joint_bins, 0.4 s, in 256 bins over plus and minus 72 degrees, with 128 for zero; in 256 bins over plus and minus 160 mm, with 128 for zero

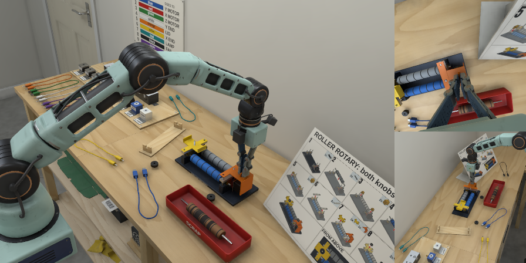R joints 13 55 5 65 -5 61 -9, 654 -118 110, 0 0 -100, 2 -100 0, 5. Torso joints 435. Base. Camera -72 -739 888, 54 63 -56, 77 -64 2

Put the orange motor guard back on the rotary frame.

128 130 128 128 128 125 128 0 128 128 128 128
